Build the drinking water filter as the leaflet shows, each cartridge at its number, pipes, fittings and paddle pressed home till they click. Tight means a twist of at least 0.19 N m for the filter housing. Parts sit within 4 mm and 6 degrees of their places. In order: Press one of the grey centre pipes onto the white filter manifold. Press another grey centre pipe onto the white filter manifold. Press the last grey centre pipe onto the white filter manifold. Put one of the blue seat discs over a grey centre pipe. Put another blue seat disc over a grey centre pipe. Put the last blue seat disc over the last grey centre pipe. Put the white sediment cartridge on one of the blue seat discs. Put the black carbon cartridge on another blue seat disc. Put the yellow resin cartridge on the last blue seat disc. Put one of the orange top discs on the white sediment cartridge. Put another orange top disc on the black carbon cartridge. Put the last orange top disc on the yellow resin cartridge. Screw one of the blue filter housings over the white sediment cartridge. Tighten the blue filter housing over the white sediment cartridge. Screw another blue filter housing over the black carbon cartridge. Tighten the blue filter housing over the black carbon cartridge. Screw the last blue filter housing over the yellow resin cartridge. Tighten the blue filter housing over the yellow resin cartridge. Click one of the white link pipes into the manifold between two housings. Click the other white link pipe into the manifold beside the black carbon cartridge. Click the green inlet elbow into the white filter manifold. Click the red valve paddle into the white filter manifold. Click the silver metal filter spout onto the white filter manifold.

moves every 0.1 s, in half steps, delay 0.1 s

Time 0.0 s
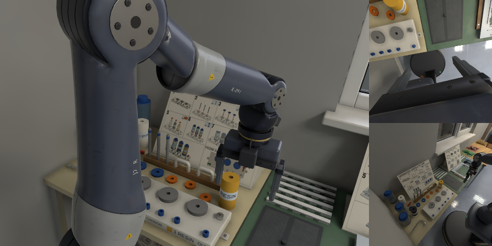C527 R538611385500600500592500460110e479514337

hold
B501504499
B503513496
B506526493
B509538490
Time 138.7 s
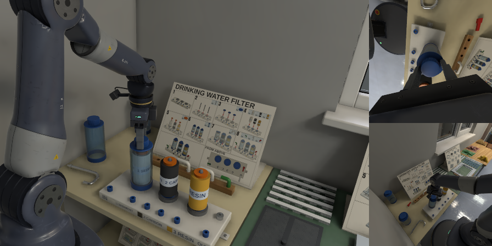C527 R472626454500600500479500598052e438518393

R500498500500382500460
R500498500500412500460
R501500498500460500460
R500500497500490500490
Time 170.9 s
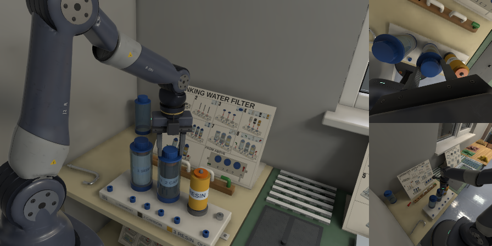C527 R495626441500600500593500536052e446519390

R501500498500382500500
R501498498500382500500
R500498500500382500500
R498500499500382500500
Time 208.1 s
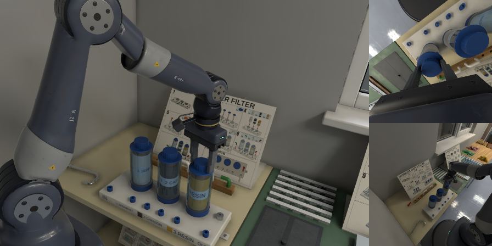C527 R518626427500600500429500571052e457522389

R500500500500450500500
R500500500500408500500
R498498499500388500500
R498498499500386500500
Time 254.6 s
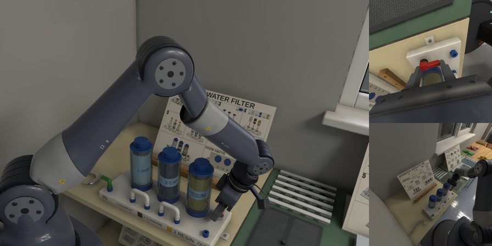C527 R531659416470594517450500413048e491544389

R500510500
R498510499
R497512500
R497518500
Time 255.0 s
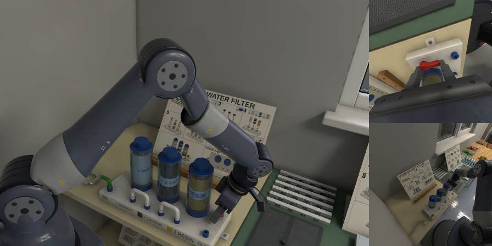C527 R531661416471594517450500413048e491545389

R497522500499500502500
R497526500
R499526502
R500500500500500500500
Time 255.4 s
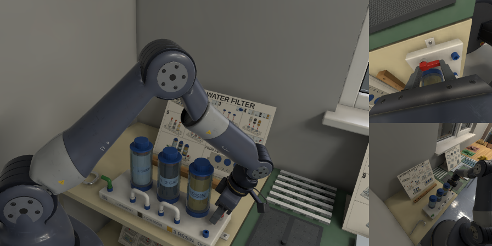C527 R531661416470594517450500413049e492546389

hold
hold
hold
hold
hold
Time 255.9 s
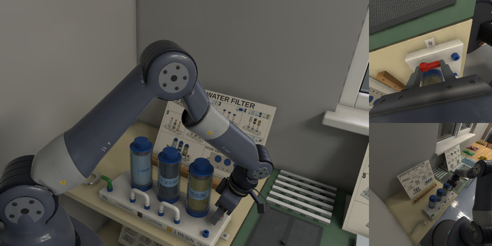C527 R531662416470594517451500413048e492545389

R498498499500500500500
hold
hold
hold
R498498499500500500514
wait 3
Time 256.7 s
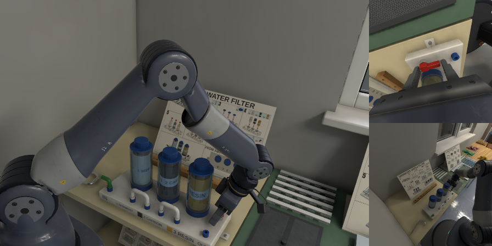C527 R531662416470594517451500413060e492545389

hold
R499484502
R499464502
R500434500
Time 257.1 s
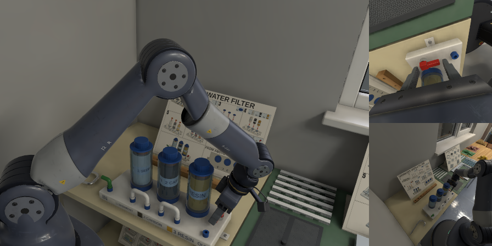C527 R531658416470594517450500413062e490543389

R498410499
R498392499
R497388500500500500524
R490386503
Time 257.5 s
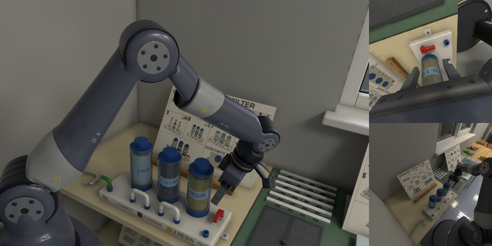C527 R531639416470594517450500413062e483536387

R479388507
R453404521502498501500
R423426536502496501500
R399458548500494503500
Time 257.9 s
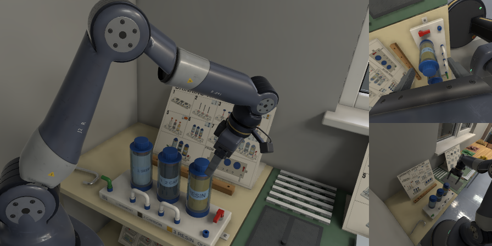C527 R521615421470594517452500412086e466525384

R387482554500494503500
R386496555500494503500
R384500554502494501500
R384500554502494501500
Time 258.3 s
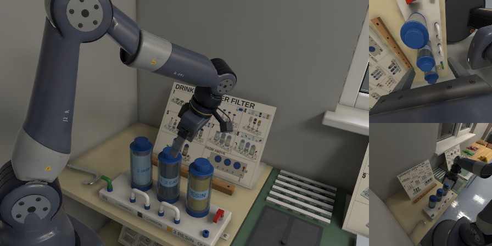C527 R496613433468593516456500410086e450519385

R386500555502494501500
R386500555500494503500
R383500556500494503500
R384502557503494502500
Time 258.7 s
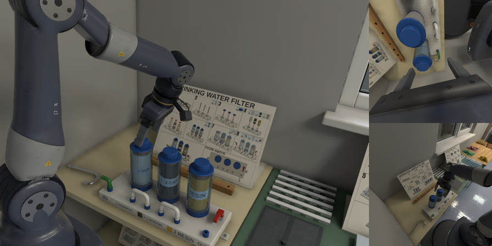C527 R474613443467593514460499409086e442517384

R384506557503494502500
R388522555
R392542553500496503500
R398564550500494503500
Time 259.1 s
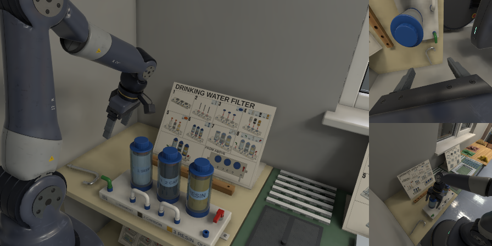C527 R446618457465593513464500407086e434516387

R405578547503494502500
R416590543503496502500
R426598539502498501500
R450604525502498501500
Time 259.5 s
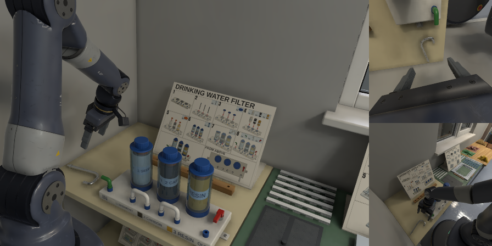C527 R427637466464593512467500406086e434521403

R476604512
R493600505
R499596502
R501572498
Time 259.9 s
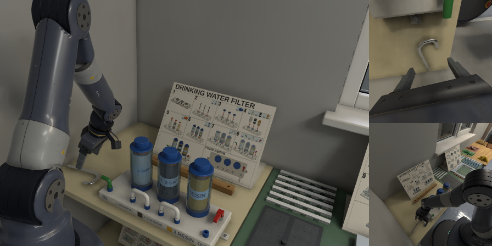C527 R424659468464592513467500405086e436530421

R501546498
R501520498
R501506498
R501500498
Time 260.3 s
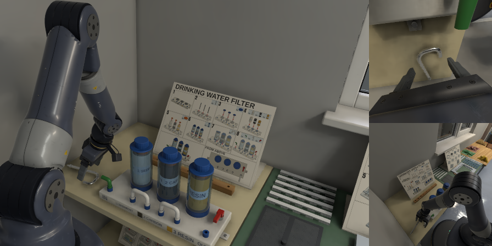C527 R424665468464592513467500405086e438534425

hold
hold
R500504497
R501512496
R502520497
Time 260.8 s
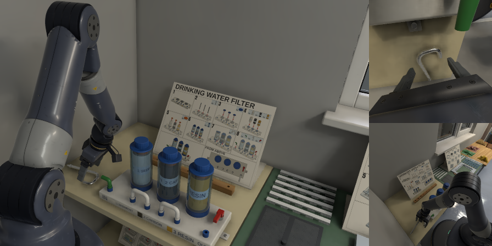C527 R424667468464592513467500405086e438535427

R501524498
R500522500
R500518500
hold
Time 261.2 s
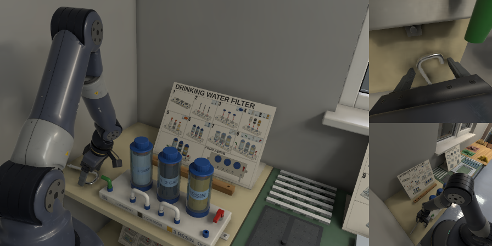C527 R424672468464592513467500405086e439538430

R500502497
hold
R501498498500500500460
R501498498500500500460
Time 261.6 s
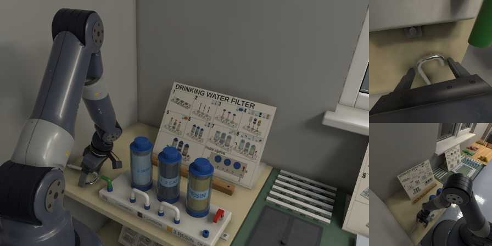C527 R424672468464592513467500405083e439539431

R501498498500500500460
R500500497500500500460
R501500498500500500490
R501500498500500500490
R501500498500500500490
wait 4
R500484497
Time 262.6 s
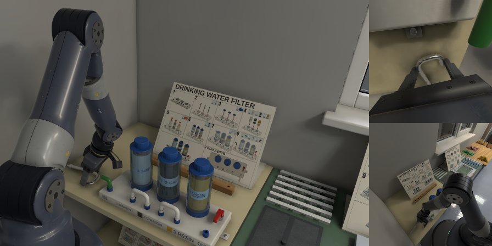C527 R424672468464592513467500405070e439539431

R502462494
R515430481499500494500
R531406463497502488500
R550402440493504479500
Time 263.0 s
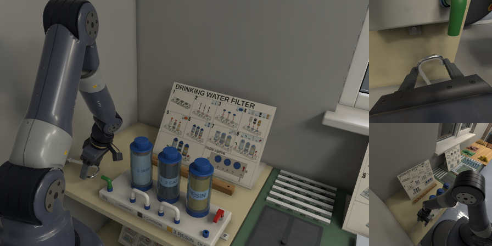C527 R426661465467593512467501406070e438532423

R564414421490504474500
R574434408486504469500
R582448402484504465500
R586456400486504463500
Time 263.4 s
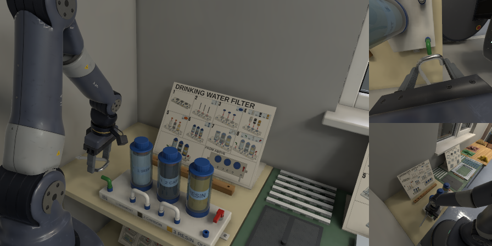C527 R442643446489599505464500407070e433517393

R587456398486504463500
R584456399484504465500
R584458399484506465500
R584458399484506465500
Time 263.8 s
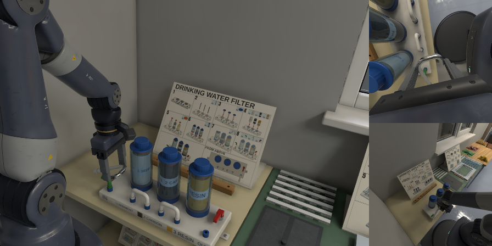C527 R461634424515599495461501408070e428514374

R582458404484504465500
R582466422483504464500
R589476438479506458500
R607484454475508450500
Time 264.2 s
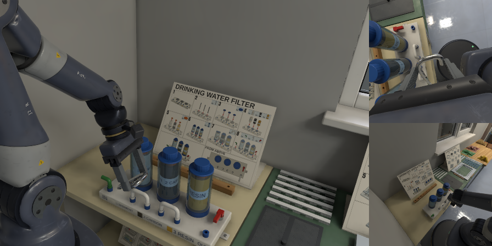C527 R476627408536592484458501409070e423514365

R625490461472508442500
R635490464467508436500
R631490468467506436500
R612496473472506445500
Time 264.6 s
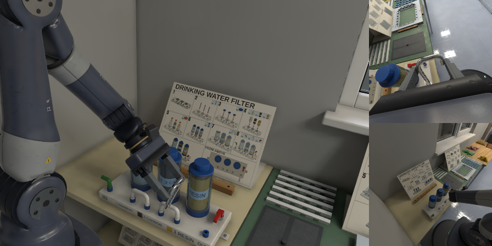C527 R506625398571558461452500412070e439517387

R584508480476504459500
R549530490484502475500
R521548496494500488500
R504534498
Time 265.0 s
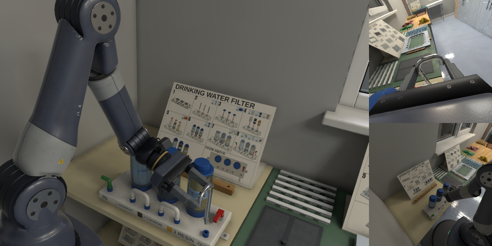C527 R518629395580538454450500413070e453524402

hold
hold
hold
R501504498
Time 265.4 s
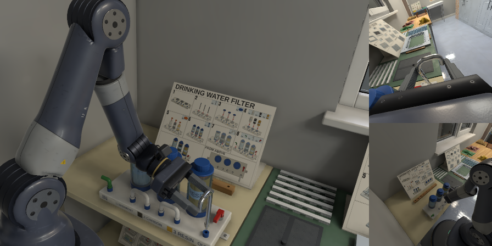C527 R518632395580538454450500413070e457528406

R501508498499498502500
R501510498
R498510499
R498510499
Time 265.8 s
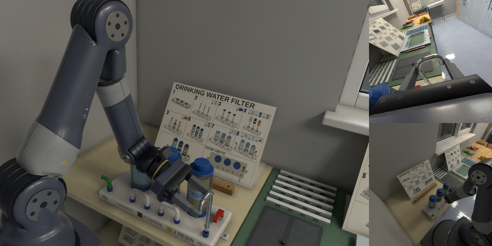C527 R518634395580538454451500413070e459529408

R498510499
R500512500
R500510500
hold
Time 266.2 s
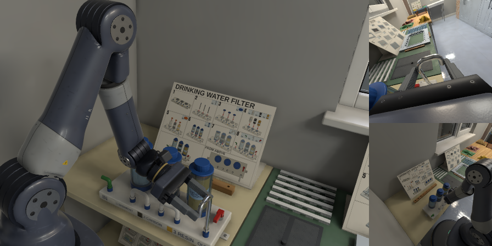C527 R518637395580538454451500413070e460531410

hold
hold
R501502498
R501504498
R500508500
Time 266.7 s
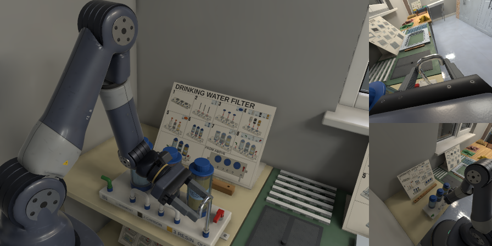C527 R519637395580538454451499413070e461531410

R498510499
R498512499499500502500
R500516500498500503500
R502518501
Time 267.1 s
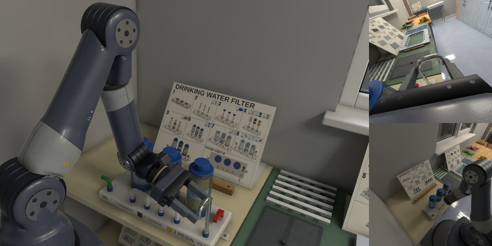C527 R518638395581536453451499413070e462533412

R500518500501500506500
hold
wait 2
R503506500502498504500
R503502500505498504500
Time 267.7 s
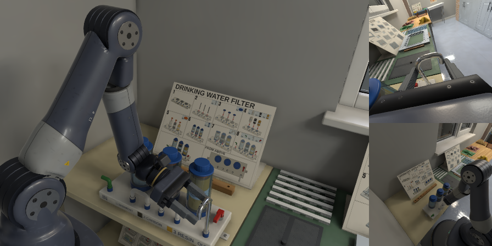C527 R518639395581536453451499413070e463534413

hold
R502502501504500501516
R502500501503500500500
hold
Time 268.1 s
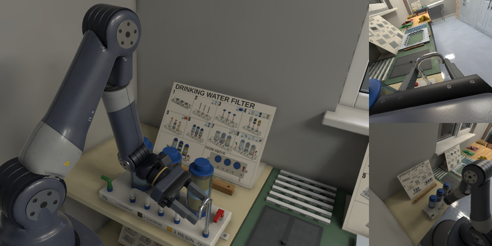C527 R518639395580538454451499413070e462533412

hold
hold
R500500497
R500498497
